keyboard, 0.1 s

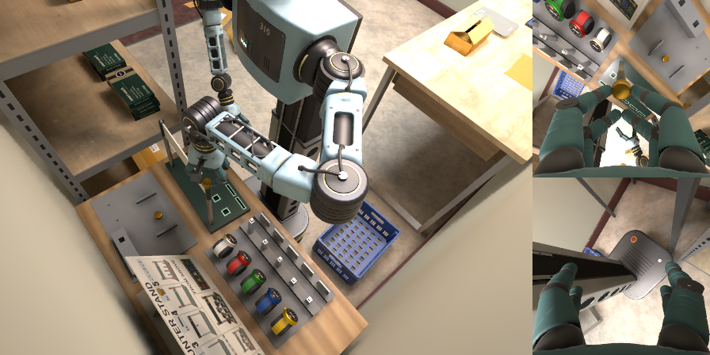R -24 1118 895, 30 79 -53, -88 45 17, 112, tips 19 -66 131, 19 66 131, -19 66 131, -19 -66 131. L -80 745 460, 0 100 0, -98 0 21, 22, tips 19 19 131, 19 -19 131, -19 -7 128, -19 8 128. Base. Camera 1880, 8 85 52, 100 -9 0

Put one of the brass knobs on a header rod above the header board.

L> a4 s1 q12 z8 thumb 0 3 0 index 0 -3 0 middle 0 -5 0 ring 0 4 0
